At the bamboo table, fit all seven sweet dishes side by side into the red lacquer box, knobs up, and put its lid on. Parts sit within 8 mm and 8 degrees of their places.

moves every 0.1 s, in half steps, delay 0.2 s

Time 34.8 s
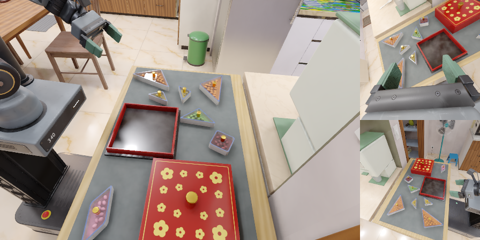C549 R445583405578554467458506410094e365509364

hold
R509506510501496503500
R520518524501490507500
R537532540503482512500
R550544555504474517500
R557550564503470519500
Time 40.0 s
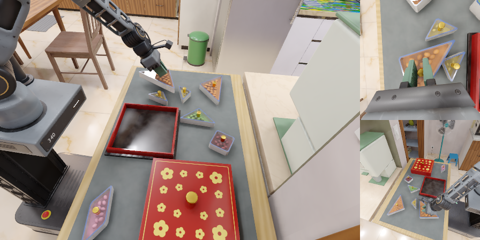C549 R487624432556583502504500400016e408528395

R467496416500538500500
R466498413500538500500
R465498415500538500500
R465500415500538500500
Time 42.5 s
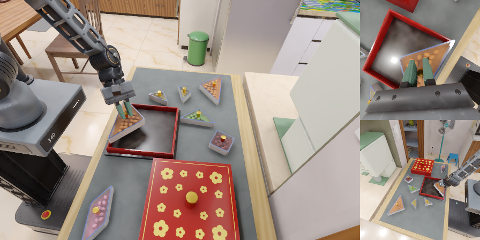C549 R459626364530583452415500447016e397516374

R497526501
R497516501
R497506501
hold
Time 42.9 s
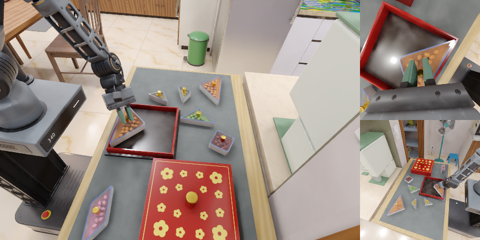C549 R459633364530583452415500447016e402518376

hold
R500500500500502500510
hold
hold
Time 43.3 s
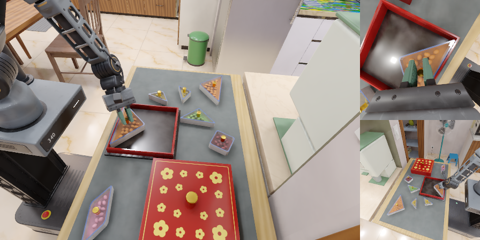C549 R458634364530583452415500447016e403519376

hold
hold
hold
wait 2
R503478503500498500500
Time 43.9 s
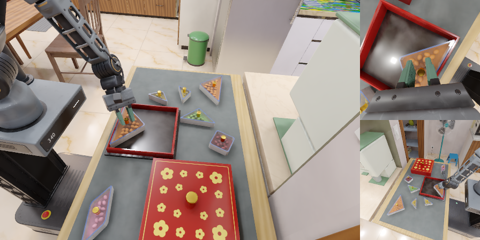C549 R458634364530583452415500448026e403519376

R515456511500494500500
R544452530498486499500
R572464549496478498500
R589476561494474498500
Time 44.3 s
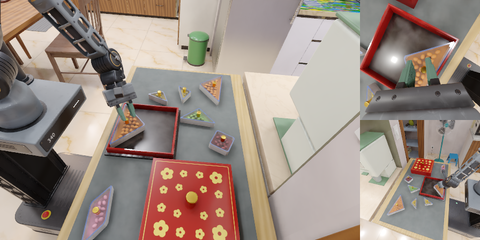C549 R461628366531582453417500445026e399517376

R591486561495472496504
R593492562497472497500
R594496565497472497500
R593498567498472495500
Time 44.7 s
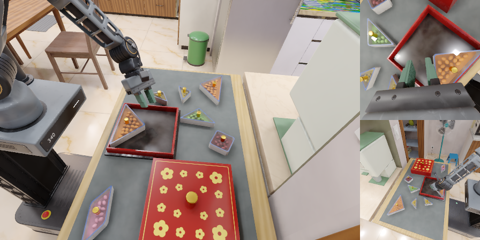C549 R479623379541580457429499430027e403520379

R592500564498470495500
R592500564498470495500
R594500565498472495500
R593500567498472495500
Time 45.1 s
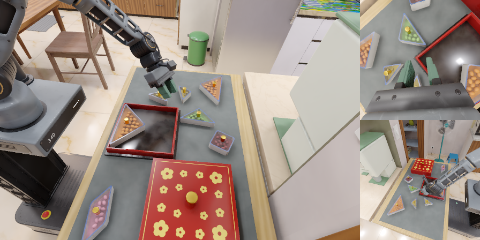C549 R499623393551578465445499417030e413527385

R591500566498470495500
R592498564499470493500
R592498564499470493500
R593500567501470494500
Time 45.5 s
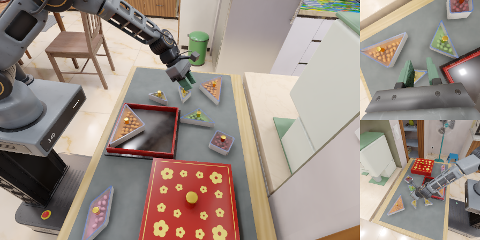C549 R518623407560576476463499407030e422537390

R591500566501472494500
R587502560501474494500
R581506555501476494500
R559514541500480496500
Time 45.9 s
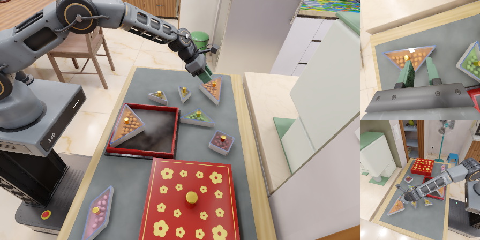C549 R538623421566574488483500401030e431553394

R535518524499488497500
R516512509
R506504502501498498500
hold
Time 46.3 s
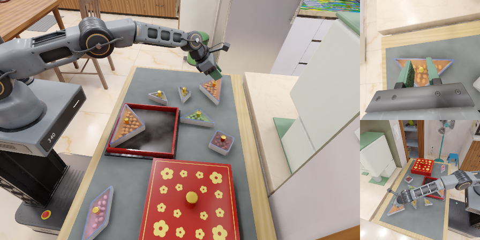C549 R548625429569573496495500400030e437573397

hold
R500514500
R499526502
R499540502
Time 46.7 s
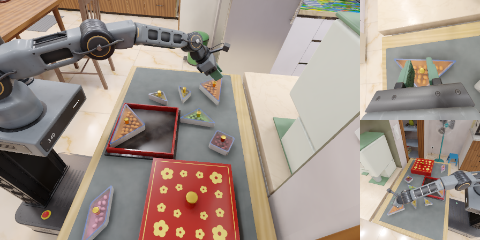C549 R548626429569572497495500400030e437574397

R500542500500500500470
R498536499
R500520500
hold
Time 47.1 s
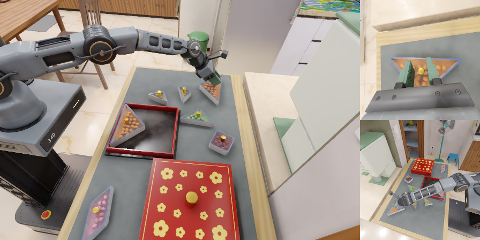C549 R548634429569572497495500400030e438578397

R500502500
hold
hold
hold
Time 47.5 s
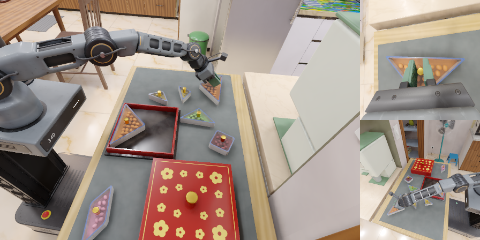C549 R548636429569572497495500400016e438580397

hold
R500476500
R498450499
R490426493501498498500
R478424486501496498500
R463436475500492496500
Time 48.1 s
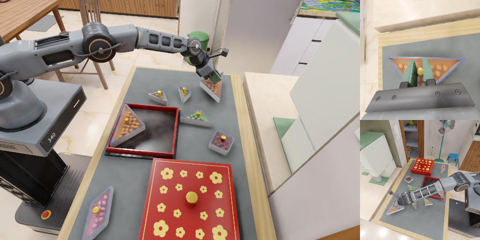C549 R548629429569572497495500400016e438576397

R447458466500490496500
R433476458501486494500
R429482454500482491500
R428488455501480494500
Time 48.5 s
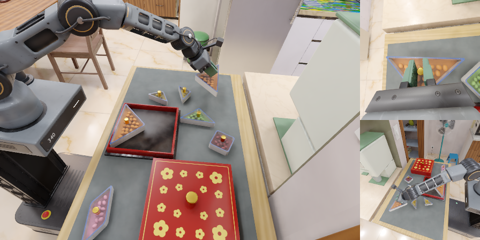C549 R539618423572569501502500400016e432554393

R430494456501478498500
R430500456498474504500
R428502455499472508500
R430500456498470510500
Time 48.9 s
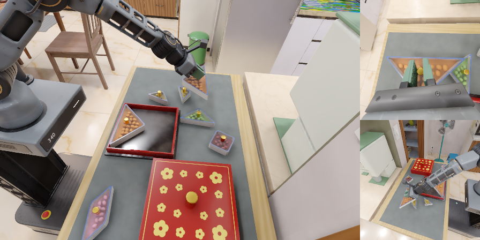C549 R524615414573567513518500402016e422536385

R431502457496466509500
R434504460495464511500
R440504463496464509500
R447502466498466506500
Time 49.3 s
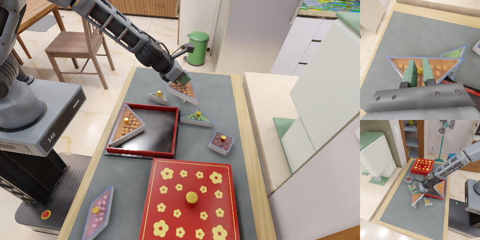C549 R509615405564571528540500408016e414526377

R452500470498464504500
R457500473500464500500
R461498474501464498500
R462500477502464496500
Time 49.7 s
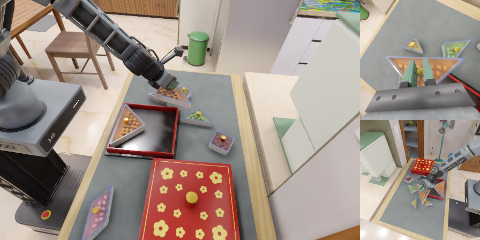C549 R498616398552574542563500422016e409522371

R464498478502462496500
R468498479503464497500
R470498483503464499500
R472500484502464501500
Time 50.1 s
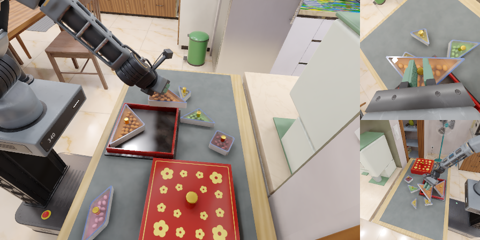C549 R489615393540573556581499442016e407521366

R474500484500464500500
R476502485500464500500
R476502485500464500500
R477504488500464500500
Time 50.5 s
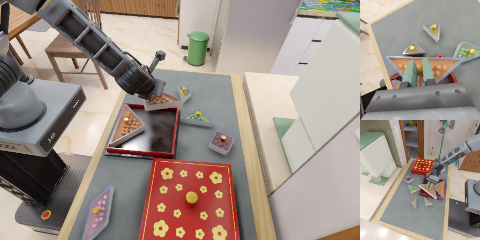C549 R483616390524572565594500465016e409522363

R479508489500464500500
R481514489500464500500
R482520490500466500500
R488528493500474500500
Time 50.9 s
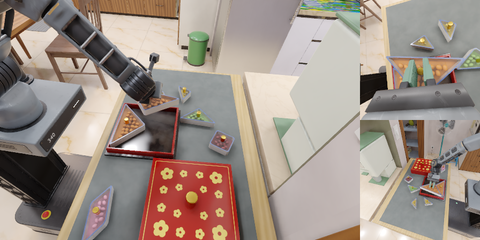C549 R478617387506572569600500492016e412524360

R493532495500484500500
R496520498
R498506499
hold
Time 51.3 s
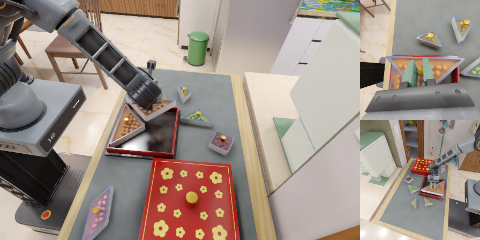C549 R476623386494572569600500508016e417528359

hold
R502504501503500499500
R502510501
R502518501
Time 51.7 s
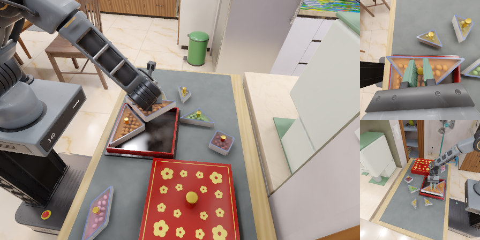C549 R476624386494572569600500509016e418529359

R500524500
R500528500
R498532499
R496526500
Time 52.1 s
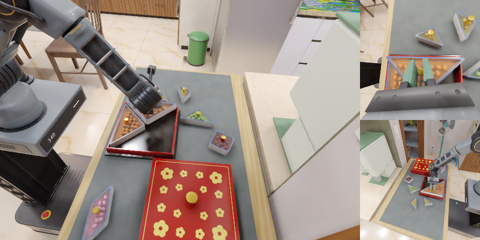C549 R476628386494572570600499509016e420531359

R493516501
R495506502
hold
hold
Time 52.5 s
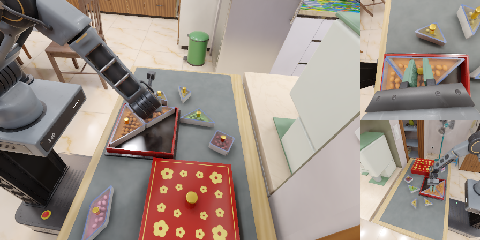C549 R475633386494572570600499509016e423533358

hold
R500500500500500500510
hold
hold
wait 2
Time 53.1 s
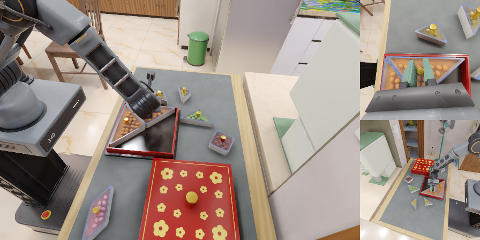C549 R475634387495572569600499509017e423533359

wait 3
R504478500
R516456498500504500500
R549452497498512499500
R580462496496520500500
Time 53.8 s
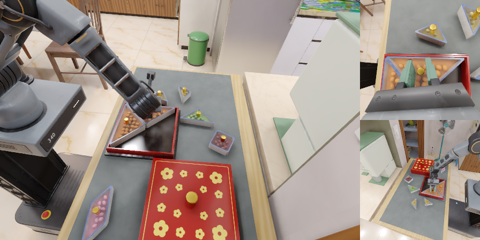C549 R475633386494572569600499509026e422533359

R601476494496526500500
R605486494496528500504
R607494494496528500500
R607498494496528500500
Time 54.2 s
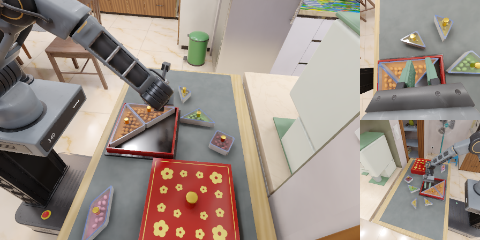C549 R491624386503573568600499496026e423534359

R607502494496528498500
R604508493496528498500
R580516496498522499500
R551518498500514500500
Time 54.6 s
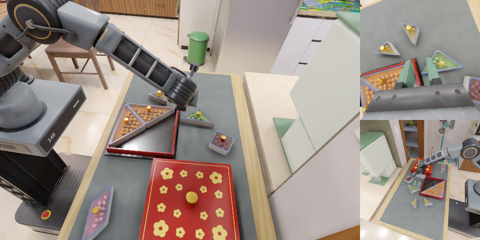C549 R513623384516575564597499476030e431544359

R525512498500508500500
R507506499
R500502500
hold
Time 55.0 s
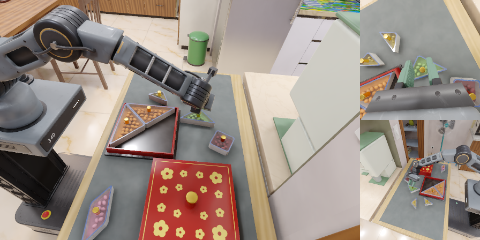C549 R526625384523576561594500465030e437553360

R500502500
R500512500
R500526500
R500538500
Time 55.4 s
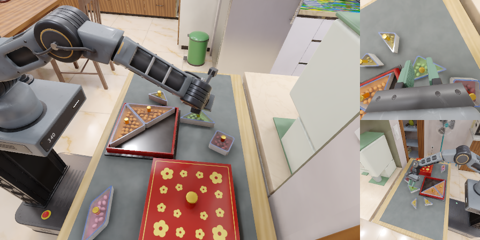C549 R526626384524576561593499465030e437553360

R498544499498500499470
R498534499
R500520500500500500500
hold
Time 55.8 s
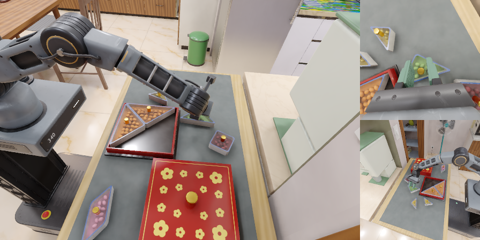C549 R526633384524576560594499465030e438556360

R500502500
hold
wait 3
R500476500
R499448497500502500500
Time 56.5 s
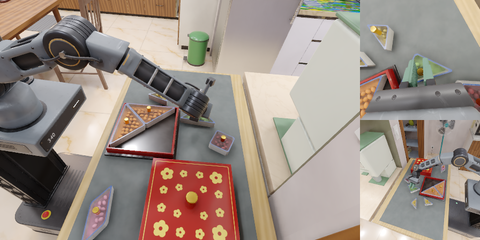C549 R526636384523576560594499465016e439558360

R492424492500510500500
R487424485500520500500
R481446479500528500500
R477472473500536500500
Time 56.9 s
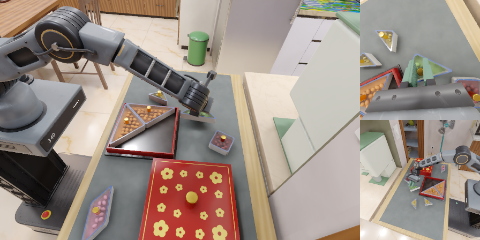C549 R525626383525576560592499462016e436551360

R474490469500538500500
R476496470500538500500
R477498473500538500500
R477500473499540502500
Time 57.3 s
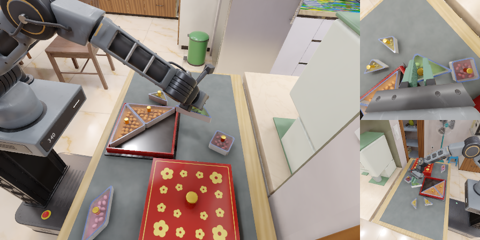C549 R520619378539576552580499440016e427539359

R477500473499540502500
R478498475500538500500
R478498475498538499500
R478500475500540500500
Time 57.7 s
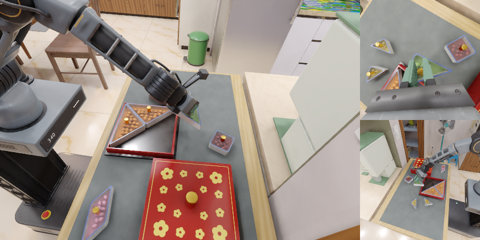C549 R516619371552576538559500420016e421531360

R478500475501540498500
R478500475501538498500
R480498476500538500500
R480500476500538500500
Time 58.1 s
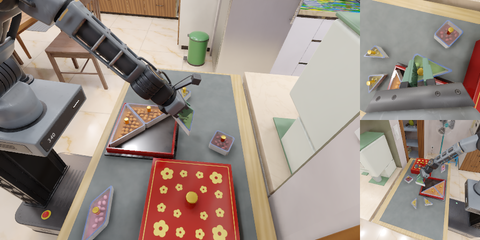C549 R511619366562576522534500406016e415526361

R482500477498538499500
R480500476500538500500
R481500479499538502500
R481500479499538502500
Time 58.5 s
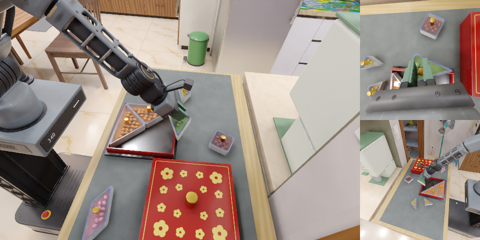C549 R507619361566575503506499400016e411523363

R480500480500538504500
R480500480500538504500
R482502481501536503500
R485500480502536501500
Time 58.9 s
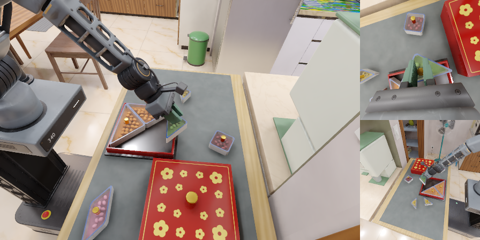C549 R503618356563577485478499403016e409522365

R483500479500538500500
R482498481500538500500
R481500483500536500500
R482500481498536499500
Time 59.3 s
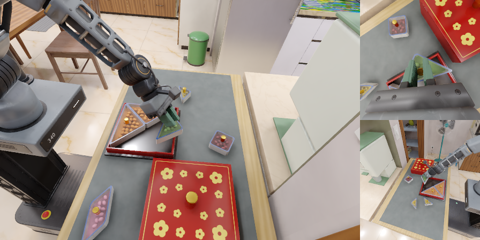C549 R499619352556578472455500411016e409522366

R484500482498538499500
R483500484498538499500
R482504486498538499500
R482510486498534499500
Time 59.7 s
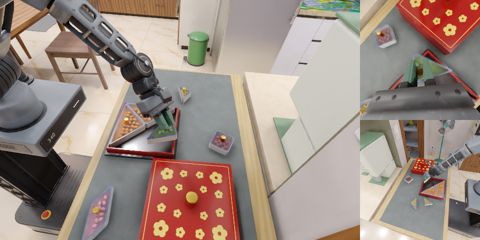C549 R495619348545577455430500429016e410522368

R490520489500526500500
R492526492500516500500
R497518497500508500500
R498506499
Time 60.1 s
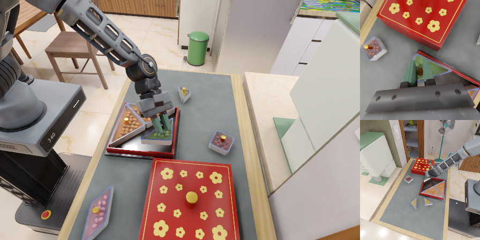C549 R492620345534576445415499447016e413525369

hold
hold
R500504500
R500510500
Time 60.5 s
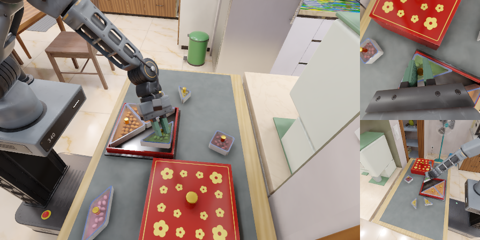C549 R491624345531576444413500451016e415526369

R500518500
R500522500
R500528500
R501532498
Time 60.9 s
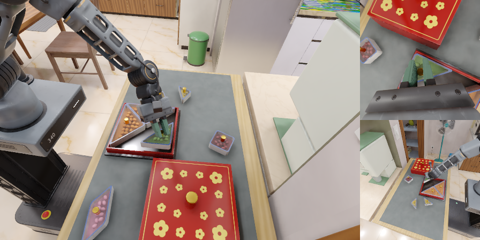C549 R491626345531576444413500451016e416527369

R503528497
R503518497
hold
hold
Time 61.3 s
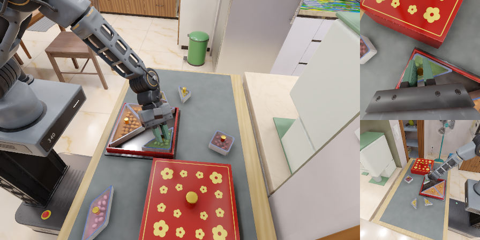C549 R491632344531576443413499451016e420530369

R498500499
hold
R500500500500500500510
hold
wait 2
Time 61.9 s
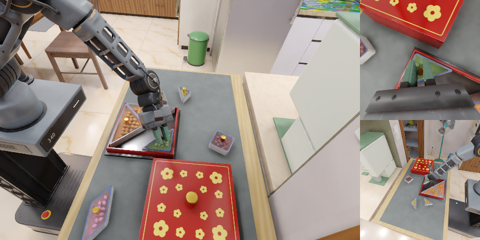C549 R492633344531576444413500451016e421531369

hold
hold
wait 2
R500478504
R504456515500498500500
